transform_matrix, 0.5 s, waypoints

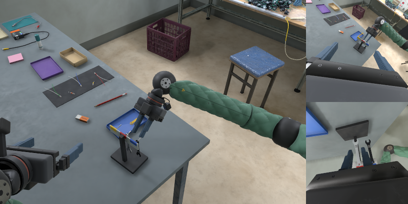R 902 155 110, -20 71 -68, -96 -28 -1, 26. L 780 447 382, 59 -61 -53, -70 -71 4, 110. Camera 361 462 851, 60 -41 -69, -57 -82 0
right matrix: 0.195 -0.960 -0.199 0.902 -0.652 -0.278 0.706 0.155 -0.733 -0.008 -0.680 0.110; gripper: 0.026
left matrix: 0.407 -0.700 0.587 0.780 -0.346 -0.713 -0.610 0.447 0.845 0.045 -0.532 0.382; gripper: 0.110

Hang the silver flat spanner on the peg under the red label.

right matrix: 0.196 -0.960 -0.200 0.894 -0.651 -0.280 0.706 0.094 -0.734 -0.008 -0.680 0.157
left matrix: 0.407 -0.699 0.588 0.780 -0.347 -0.713 -0.609 0.447 0.845 0.044 -0.533 0.382
